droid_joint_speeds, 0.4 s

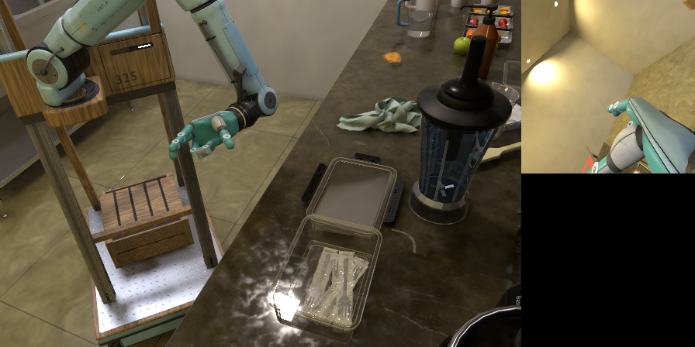R joints -57 49 -4 106 110 -98 72, 684 196 238, 93 -35 8, -35 -94 -6, 96, tips 15 -12 123, 24 104 125, 6 106 125, -10 40 68, -22 39 61. Torso joints 684. Camera 1424 91 765, -74 23 -64, 35 93 -7

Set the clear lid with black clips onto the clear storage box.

[-0.10, 0.11, -0.02, 0.08, -0.21, -0.06, -0.09, 0.24, 0.001, 0.033, 0.003, 0.000, -0.036, 0.001, 0.000, -0.036, 0.000, 0.000, 0.000, 0.000, 0.000, 0.000, 0.000, 0.000]
